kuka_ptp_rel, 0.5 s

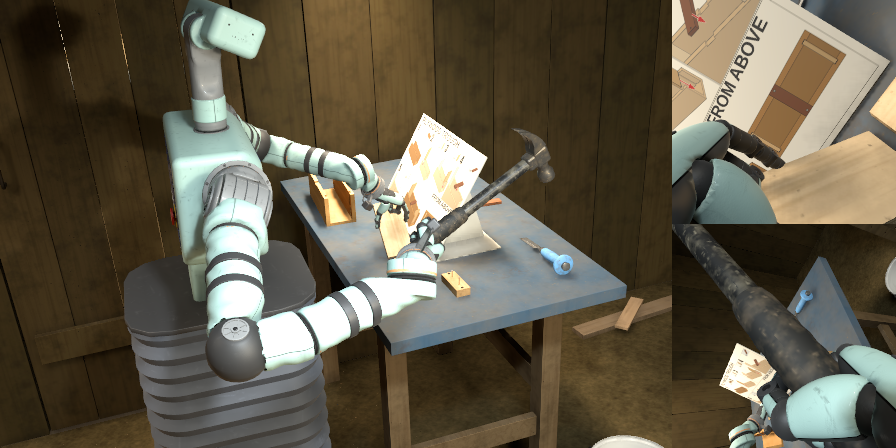R joints -24 69 22 124 -48 58 -136, 321 -277 380, -3 95 32, 72 24 -65, 0, tips 33 56 80, 18 29 62, -2 29 60. L joints 25 61 -42 106 44 -79 73, 468 355 80, -2 25 -97, -100 -6 0, 47, tips 14 1 104, 13 -79 105, 6 -38 52. Torso joints 330. Base. Camera -81 -1467 973, 19 89 -42, 97 -25 -8

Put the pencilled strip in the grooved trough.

R: PTP_REL {A1 -0.06, A2 -0.02, A3 0.06, A4 0.03, A5 0.00, A6 0.01, A7 -0.01}
L: PTP_REL {A1 5.39, A2 -10.48, A3 -5.27, A4 0.21, A5 -3.88, A6 -27.70, A7 5.85}
L: GRIP(31.3)
